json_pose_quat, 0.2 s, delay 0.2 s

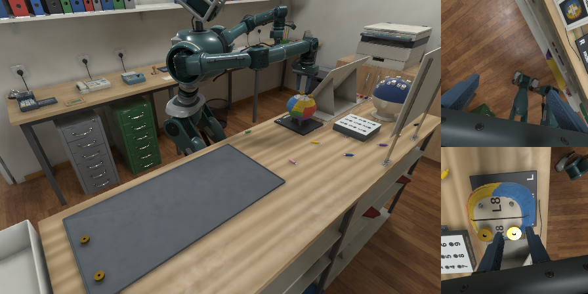R 545 47 182, 1 0 -100, -91 42 -1, 36. L 368 331 284, 0 0 -100, 19 -98 0, 110. Base. Camera 536 -1217 642, -27 79 -56, 95 31 -2
{"right": {"position": [0.545, 0.047, 0.182], "rotation": [0.002, -0.540, 0.842, -0.002], "gripper": 0.036}, "left": {"position": [0.368, 0.331, 0.284], "rotation": [0.000, 0.995, 0.095, 0.001], "gripper": 0.110}, "base": [0.000, 0.000, 0.000]}

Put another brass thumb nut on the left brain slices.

{"right": {"position": [0.515, 0.000, 0.193], "rotation": [0.000, -0.551, 0.834, -0.003]}}
